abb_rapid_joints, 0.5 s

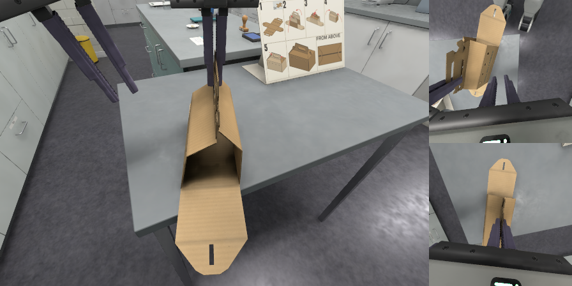R joints 128 4 -112 57 -49 98 51, 509 -39 169, 0 0 -100, -5 -100 0, 5. L joints 142 34 -111 95 132 -84 80, 435 116 194, 14 -19 -97, -40 88 -23, 21. Torso joints 212. Base. Head -5 44. Camera 152 -7 335, 72 -6 -69, -9 -100 0
T_ROB_R: MoveAbsJ [128.3,4.4,-111.5,56.5,-49.2,98.0,50.6], vmax, fine, tool0;
T_ROB_R: g_MoveTo 5.1;
T_ROB_L: MoveAbsJ [142.2,34.3,-111.4,95.3,131.7,-83.7,80.5], vmax, fine, tool0;
T_ROB_L: g_MoveTo 21.1;
Set_torso [212.2];
Set_base [0.0,0.0,0.0];
Set_head [-5.1,44.0];

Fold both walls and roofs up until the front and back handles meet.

T_ROB_R: g_MoveTo 9.1;
T_ROB_L: MoveAbsJ [140.0,38.7,-113.5,93.9,133.9,-83.6,82.0], vmax, fine, tool0;
Set_base [0.1,0.0,0.0];
Set_head [-5.3,43.9];
